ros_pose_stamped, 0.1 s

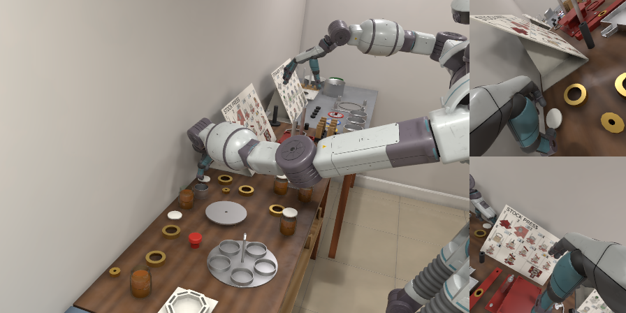R 619 -545 338, 0 0 -100, 100 0 0, 119, tips 21 -14 152, 30 130 154, 6 130 155. L 887 -131 33, 17 3 -99, -16 99 0, 36, tips 22 -19 141, 23 -97 142, 8 -54 92. Base. Camera 307 1305 862, 27 -86 -43, -94 -33 7
right_pose: {position: {x: 0.6192, y: -0.5446, z: 0.3381}, orientation: {x: 0.707, y: 0.707, z: -0.001, w: 0.000}}
right_gripper: {position: 0.1190}
right_thumb: {thumb_x: 0.0214, thumb_y: -0.0136, thumb_z: 0.1519}
right_index: {index_x: 0.0299, index_y: 0.1296, index_z: 0.1536}
right_middle: {middle_x: 0.0058, middle_y: 0.1303, middle_z: 0.1545}
left_pose: {position: {x: 0.8875, y: -0.1315, z: 0.0326}, orientation: {x: -0.080, y: 0.993, z: 0.007, w: 0.085}}
left_gripper: {position: 0.0361}
left_thumb: {thumb_x: 0.0223, thumb_y: -0.0190, thumb_z: 0.1413}
left_index: {index_x: 0.0228, index_y: -0.0967, index_z: 0.1424}
left_middle: {middle_x: 0.0084, middle_y: -0.0544, middle_z: 0.0925}
base: {forward: 0.0000, left: 0.0000, turn_left: 0.000}

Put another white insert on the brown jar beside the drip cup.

right_pose: {position: {x: 0.6191, y: -0.5446, z: 0.3380}, orientation: {x: 0.707, y: 0.707, z: -0.001, w: 0.000}}
right_thumb: {thumb_x: 0.0212, thumb_y: -0.0135, thumb_z: 0.1519}
right_index: {index_x: 0.0300, index_y: 0.1295, index_z: 0.1536}
right_middle: {middle_x: 0.0057, middle_y: 0.1302, middle_z: 0.1545}
left_pose: {position: {x: 0.8862, y: -0.1325, z: 0.0280}, orientation: {x: -0.080, y: 0.993, z: 0.007, w: 0.085}}
left_gripper: {position: 0.0358}
left_thumb: {thumb_x: 0.0218, thumb_y: -0.0196, thumb_z: 0.1411}
left_index: {index_x: 0.0228, index_y: -0.0967, index_z: 0.1425}
left_middle: {middle_x: 0.0084, middle_y: -0.0545, middle_z: 0.0926}
base: {forward: 0.0001, left: 0.0000, turn_left: 0.000}
